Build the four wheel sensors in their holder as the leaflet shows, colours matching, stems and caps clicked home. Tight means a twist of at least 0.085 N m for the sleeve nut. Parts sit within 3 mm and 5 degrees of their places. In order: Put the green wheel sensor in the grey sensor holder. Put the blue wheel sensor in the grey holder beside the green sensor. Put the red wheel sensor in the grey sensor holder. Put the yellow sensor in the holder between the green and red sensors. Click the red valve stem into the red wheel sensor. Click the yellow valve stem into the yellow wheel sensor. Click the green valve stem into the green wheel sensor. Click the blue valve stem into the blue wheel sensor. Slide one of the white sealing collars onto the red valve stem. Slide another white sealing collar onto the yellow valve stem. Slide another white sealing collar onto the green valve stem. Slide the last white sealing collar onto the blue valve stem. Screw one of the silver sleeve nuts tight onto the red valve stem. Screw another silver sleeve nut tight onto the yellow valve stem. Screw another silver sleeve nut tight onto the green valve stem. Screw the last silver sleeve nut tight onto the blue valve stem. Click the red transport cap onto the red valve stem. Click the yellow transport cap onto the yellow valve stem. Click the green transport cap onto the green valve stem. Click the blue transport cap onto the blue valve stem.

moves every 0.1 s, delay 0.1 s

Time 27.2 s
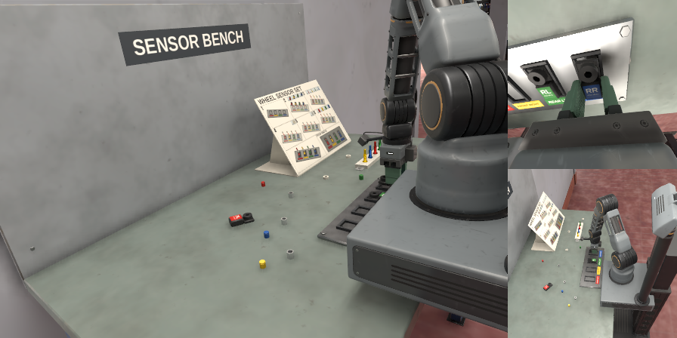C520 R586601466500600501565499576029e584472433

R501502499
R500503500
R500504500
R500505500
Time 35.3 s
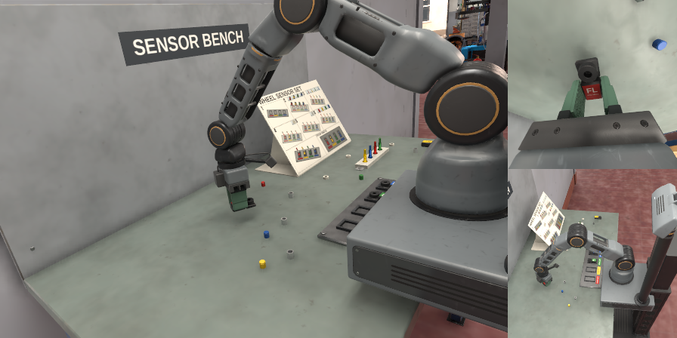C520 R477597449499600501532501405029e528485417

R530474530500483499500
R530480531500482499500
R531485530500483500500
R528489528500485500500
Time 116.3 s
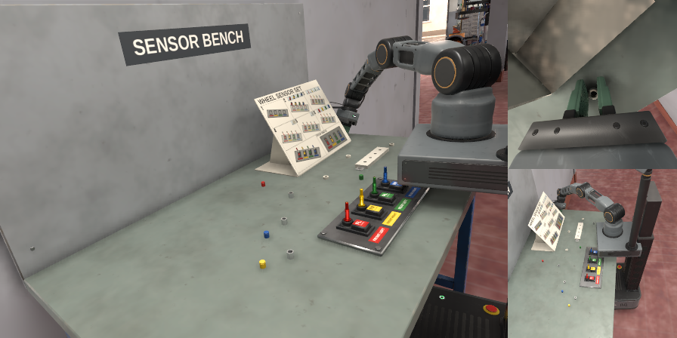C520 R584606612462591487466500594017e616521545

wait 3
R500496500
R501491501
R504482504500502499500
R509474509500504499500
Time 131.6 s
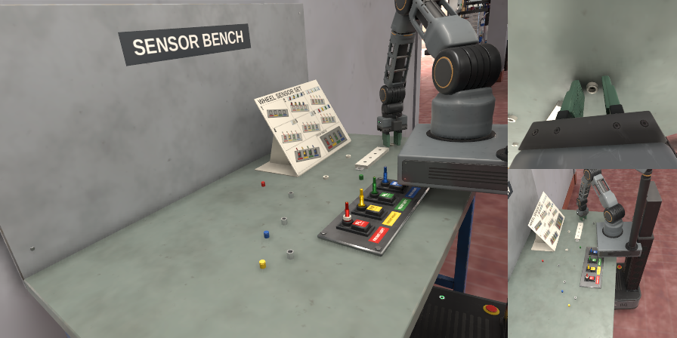C520 R622608566500600501600500508032e625482529

R500500500500500501468
hold
hold
hold
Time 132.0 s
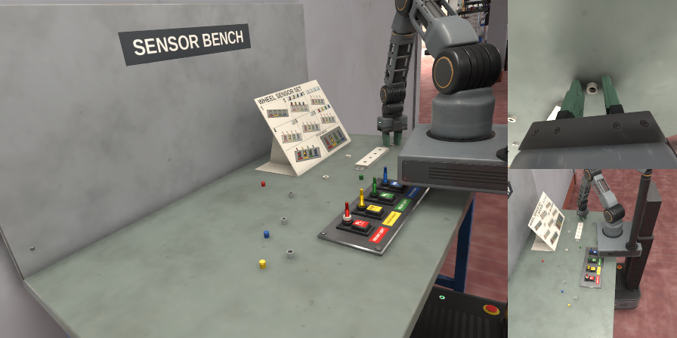C520 R622609566499600501600501508032e625482530

hold
hold
hold
hold
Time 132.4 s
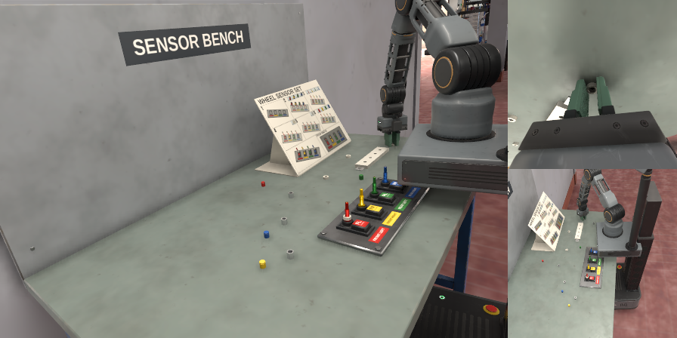C520 R622608566499600501600501508016e625482530

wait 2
R500498500
R500493500
R498483498500501499500
R494473496
R487466491500502500500
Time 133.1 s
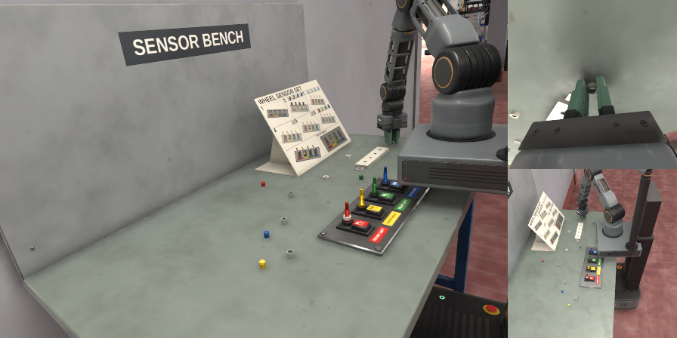C520 R622605566500600501600500508016e625479527

R480463486500504500500
R474465481499505500500
R471469479499505500500
R473475481500505500500
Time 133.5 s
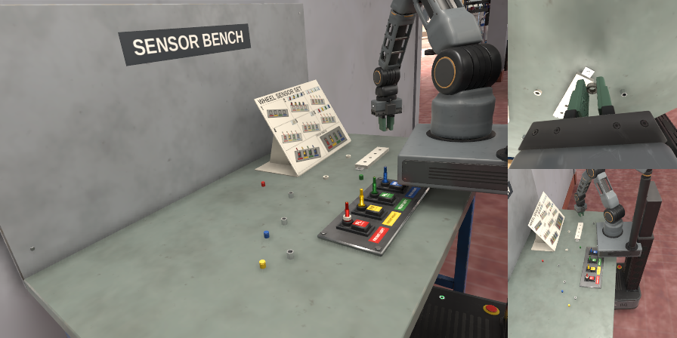C520 R613589560500600501600500502016e621468514

R476481483500505500500
R484489489
R492495495
hold
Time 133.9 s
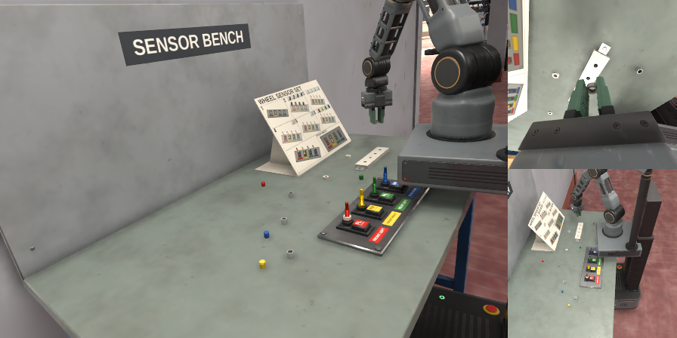C520 R603580554501600501600499496016e618463505

R500499500
hold
hold
hold
B495500504
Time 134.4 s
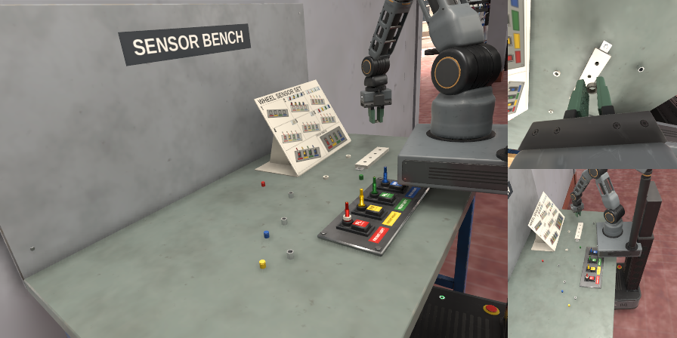C520 R602580553500600501600500496016e618463504

B487500510
B478500517
B470499524
R500500500 B462499532
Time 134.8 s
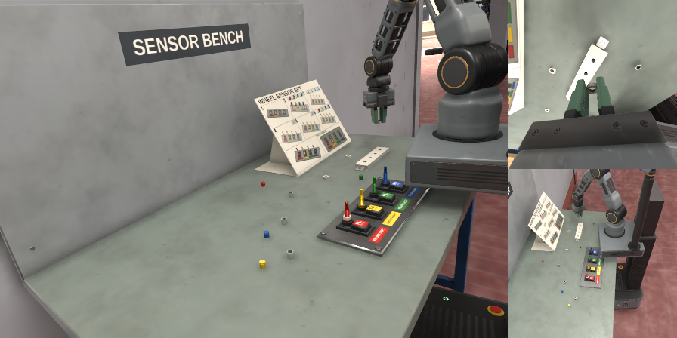C520 R605580550500600501600500498016e622463501

R500500499 B455498536
B448498540
B443498543
B438497546
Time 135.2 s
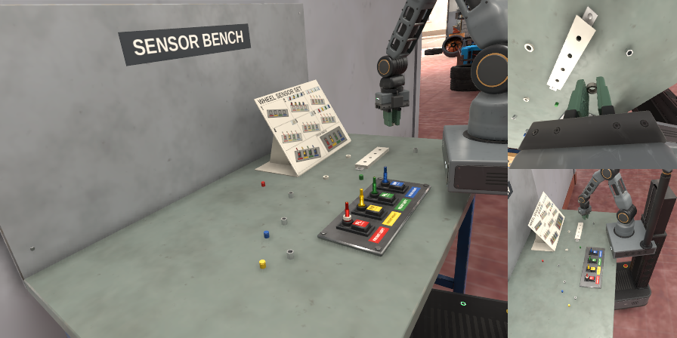C520 R612580535500600501600500509016e634463489

B435497551
B433497551
B431497551
R500500500 B432496552
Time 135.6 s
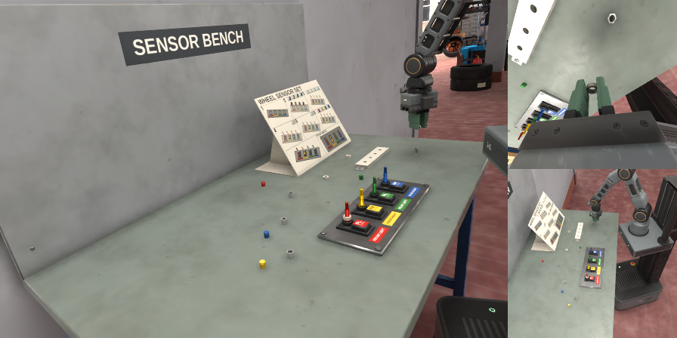C520 R626580516500600501597500524016e656463474

B434496551
B436497546
B440497542
B445498541
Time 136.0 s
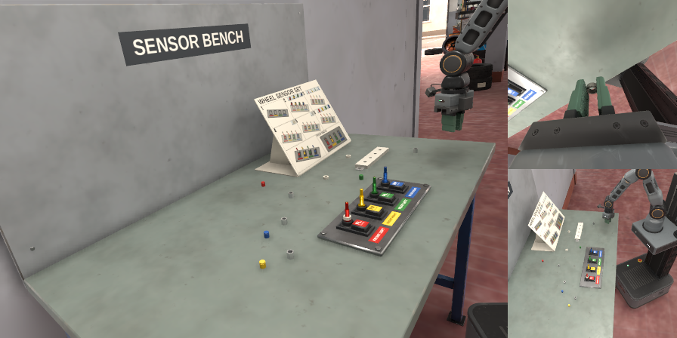C520 R644580499500600501592500539016e680463462

B451498537
B458498531
B465499526
B473499518
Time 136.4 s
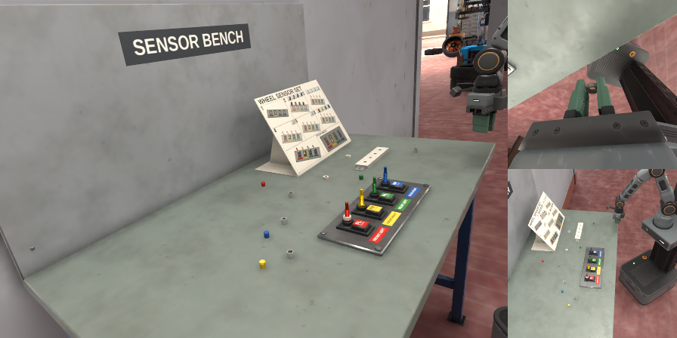C520 R659580488500600501586500550016e699463456

R499500501 B482499513
B491499507
B501499503
B510499504
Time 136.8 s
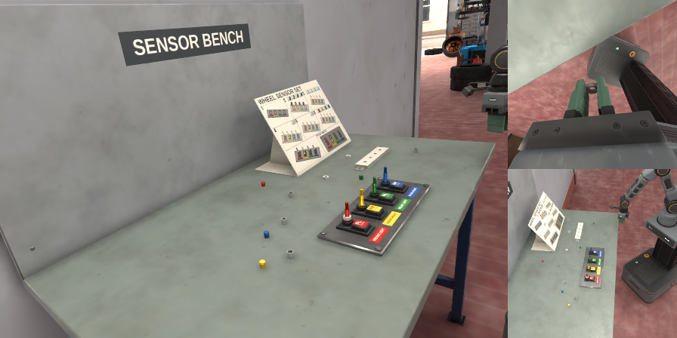C520 R666580485499600501584500554016e706463454

B520500510
B530500517
B538500521
B546501524
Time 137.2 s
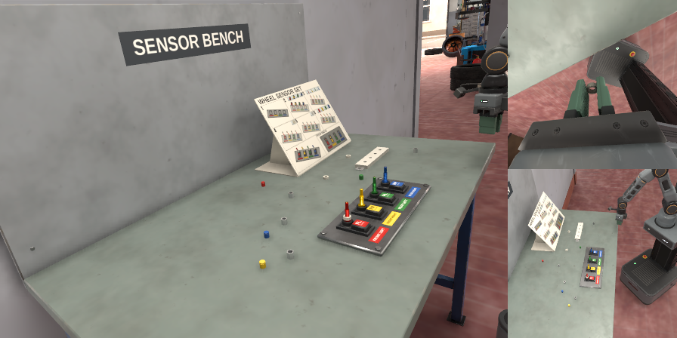C520 R657580484499600501583500555016e698463453

B553501527
B558502528
B563502529
B565502530
